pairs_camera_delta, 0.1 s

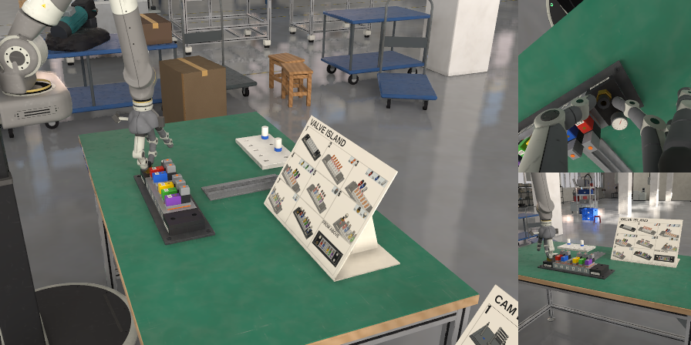R -355 -38 1796, -1 91 42, 22 -41 88, 27, tips 0 -27 176, 30 121 160, 0 24 178, -30 122 159. Base. Camera 809, 0 -91 -42

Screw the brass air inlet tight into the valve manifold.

position x=-1 y=+0 z=+0 rotation rx=+0.0 ry=-25.8 rz=-12.1 grip=+1 thumb thumb_x=+0 thumb_y=+0 thumb_z=+0 index index_x=+0 index_y=+2 index_z=-2 middle middle_x=+0 middle_y=+0 middle_z=+0 ring ring_x=+0 ring_y=+2 ring_z=-2 | base forward=+0 left=+0 turn_left=+0.0
